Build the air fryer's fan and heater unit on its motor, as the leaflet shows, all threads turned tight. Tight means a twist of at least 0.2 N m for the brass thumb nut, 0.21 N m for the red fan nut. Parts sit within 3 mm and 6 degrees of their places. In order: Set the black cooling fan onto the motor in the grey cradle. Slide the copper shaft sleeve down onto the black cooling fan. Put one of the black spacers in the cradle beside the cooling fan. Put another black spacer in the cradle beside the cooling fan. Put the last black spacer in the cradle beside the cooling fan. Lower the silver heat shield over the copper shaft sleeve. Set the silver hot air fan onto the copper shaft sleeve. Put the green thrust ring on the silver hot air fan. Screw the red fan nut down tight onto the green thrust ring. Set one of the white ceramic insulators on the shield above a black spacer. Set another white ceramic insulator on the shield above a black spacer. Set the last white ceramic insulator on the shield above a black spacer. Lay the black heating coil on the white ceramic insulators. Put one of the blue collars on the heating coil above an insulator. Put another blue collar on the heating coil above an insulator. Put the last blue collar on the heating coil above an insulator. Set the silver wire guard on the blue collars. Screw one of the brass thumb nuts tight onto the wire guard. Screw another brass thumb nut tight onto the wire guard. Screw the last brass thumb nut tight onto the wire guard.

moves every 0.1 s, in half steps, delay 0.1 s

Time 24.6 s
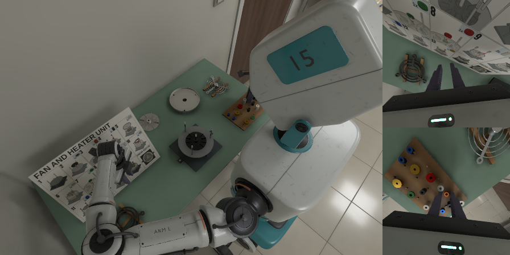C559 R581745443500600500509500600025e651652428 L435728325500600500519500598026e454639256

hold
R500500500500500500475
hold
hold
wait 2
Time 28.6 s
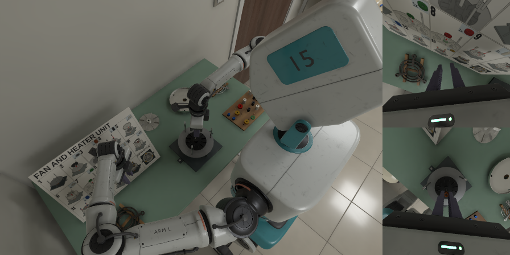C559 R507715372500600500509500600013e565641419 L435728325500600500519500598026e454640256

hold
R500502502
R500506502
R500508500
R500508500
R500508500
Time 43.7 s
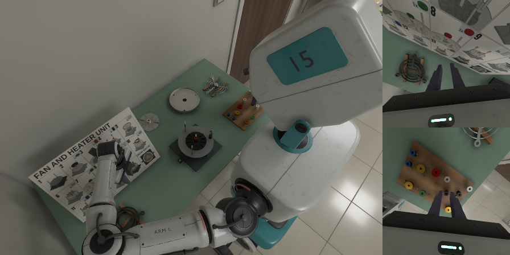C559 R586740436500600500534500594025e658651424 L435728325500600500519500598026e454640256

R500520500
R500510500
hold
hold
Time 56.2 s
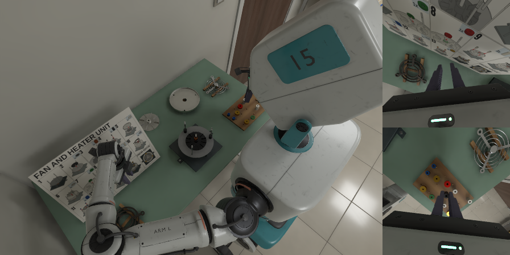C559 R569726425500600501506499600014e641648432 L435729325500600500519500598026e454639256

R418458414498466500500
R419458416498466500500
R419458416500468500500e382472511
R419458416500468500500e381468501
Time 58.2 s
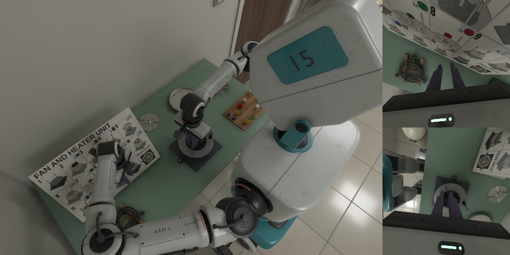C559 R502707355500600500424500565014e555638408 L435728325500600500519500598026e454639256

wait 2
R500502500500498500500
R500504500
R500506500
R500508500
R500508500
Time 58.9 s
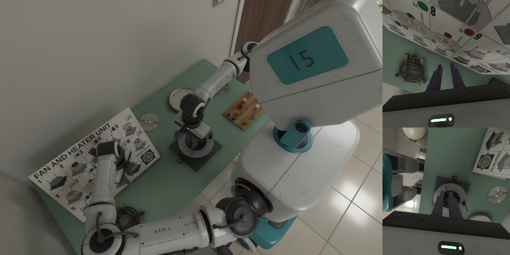C559 R502707355500600500423500564014e555638408 L435728325500600500519500598026e454639256

R500508500
hold
hold
hold
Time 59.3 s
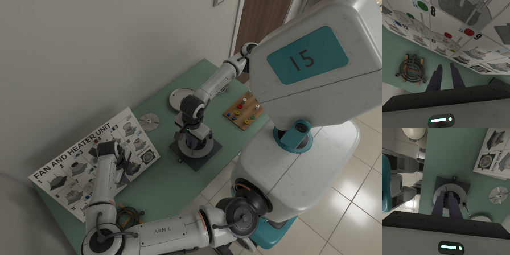C559 R502709355500600500423500564014e555639408 L435728325500600500519500598026e454639256

R500516500
R500532500
R500548500
R500558500
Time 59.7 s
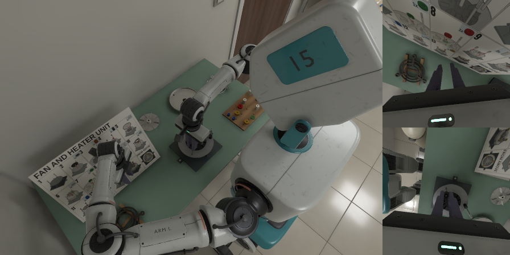C559 R502714355500600500423500564014e554641408 L435728325500600500519500598026e454639256

R500564500
R500560500
R500546500
R500530500
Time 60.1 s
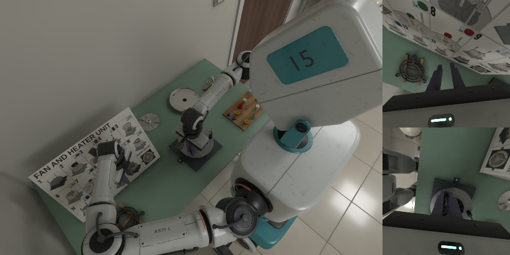C559 R502727355500600500423500564014e554648408 L435728325500600500519500598026e454639256

R500516500
R500508500500500500510
R500502500500500500507
hold
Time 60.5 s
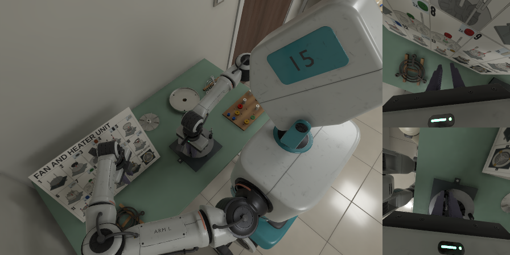C559 R502730355500600500423500564014e553650408 L435728325500600500519500598026e454639256

hold
hold
hold
R500486500e500486502
R500468500e502474502
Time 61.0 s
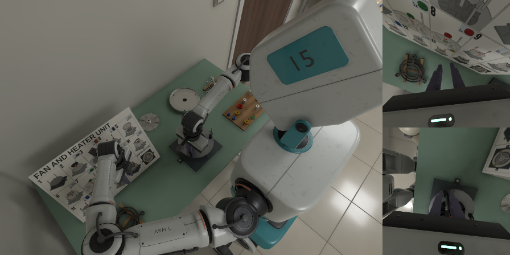C559 R502729355500600500423500564021e553649408 L435728325500600500519500598026e454639256

R500440500
R500418500500500500495
R500412502
R501422508
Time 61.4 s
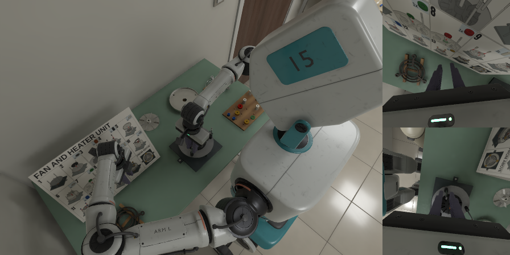C559 R502716355500600500423500564021e554643408 L435728325500600500519500598026e454639256

R503450528
R506482554500496500500
R509512582500494500500
R511530601500494498500
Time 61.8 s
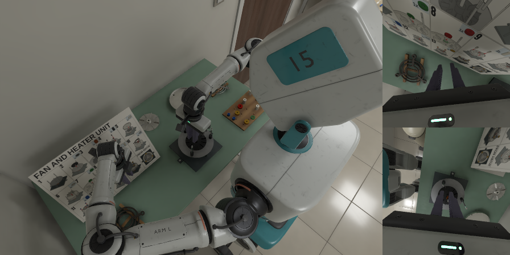C559 R503707363499600500422499563016e558637412 L435728325500600500519500598026e454639256

R512538609500492498500
R512542609500492500500
R512544609500492502500
R514544609502492500500
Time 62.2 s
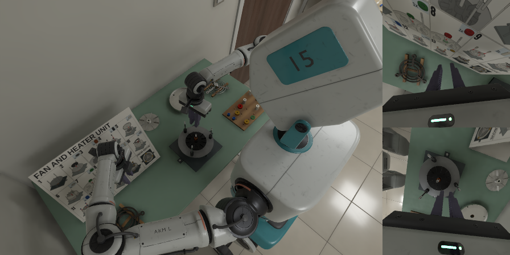C559 R506717391500600499418500557016e573644425 L435728325500600500519500598026e454639256

R512544609502494500500
R511546607500494500500
R511544607500492500500
R511544605502492500500
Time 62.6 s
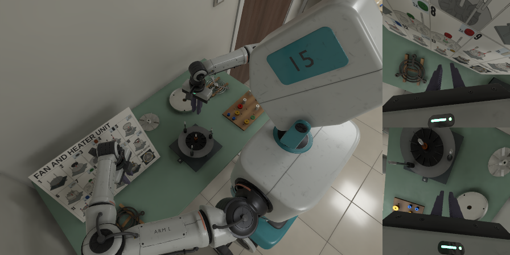C559 R508727415500600499415501553016e581650430 L435728325500600500519500598026e454639256

R510540591502494500500
R508534574502494502500
R505526548
R503518526
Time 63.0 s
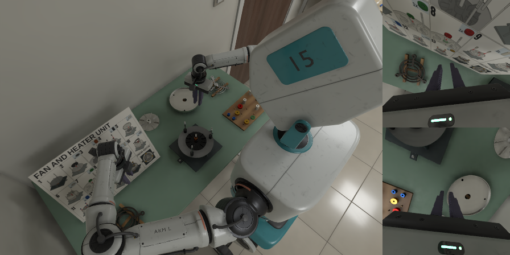C559 R510734431500600500413500549016e584653431 L435728325500600500519500598026e454639256

R501510510
R500506502
hold
hold
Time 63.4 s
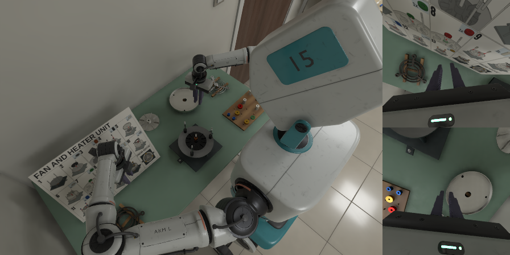C559 R510736433500600500413500549016e584655431 L435728325500600500519500598026e454639256

hold
R500514500
R500530500
R500534500500500498500
R498528500
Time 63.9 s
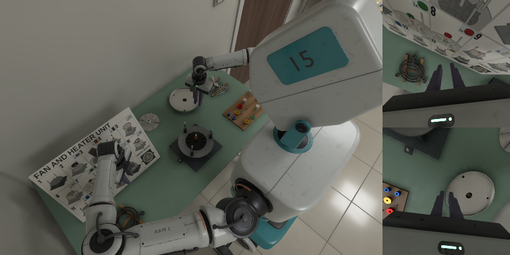C559 R510740433500600500413500549016e584656431 L435728325500600500519500598026e454639256

R500518500
R500508500
hold
hold
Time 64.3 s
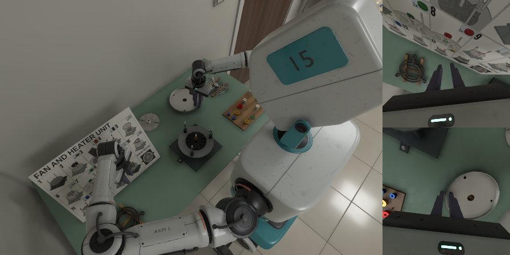C559 R510744433500600500413500549016e583659430 L435728325500600500519500598026e454639256

R500500500500500500484
hold
hold
hold
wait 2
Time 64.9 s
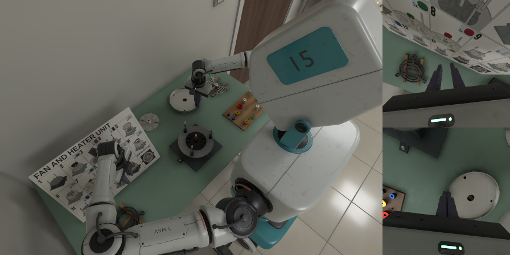C559 R510744433500600500413500549000e583659430 L435728325500600500519500598026e454639256

hold
hold
R502486498
R501470492
R503446470500504502500
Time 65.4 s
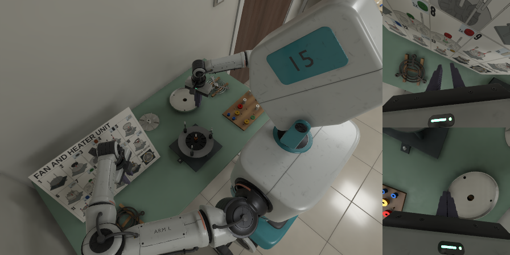C559 R510741432501600500413501549000e583657430 L435729325500600500519500598026e454639256

R506426445500506502500
R510418426500508502500e511452507 Le500498500
R511416418500510502500
R511416412500510500500
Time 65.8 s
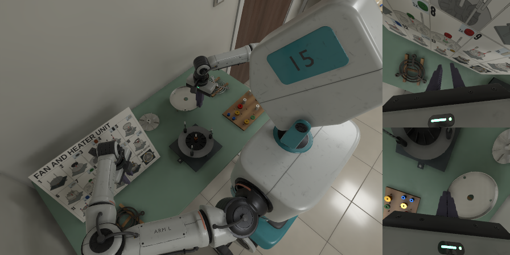C559 R512726420499600500416499554000e586650432 L435728325500600500519500598026e454639256

R511418410500510500500
R512424406500510502500
R514432402500510502500
R515454394500510500500
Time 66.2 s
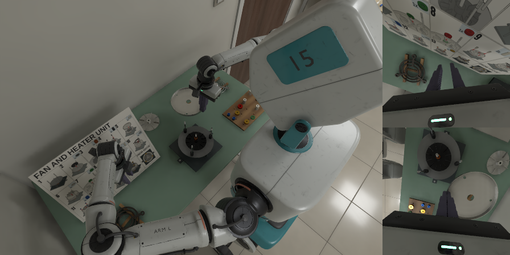C559 R515709399498600501420498560000e585641431 L435729325500600500519500598026e454639256

R516476384500510500500
R515488380500510502500e450478469
R516494384500512502500e446480464
R515502398500510500500e450486465
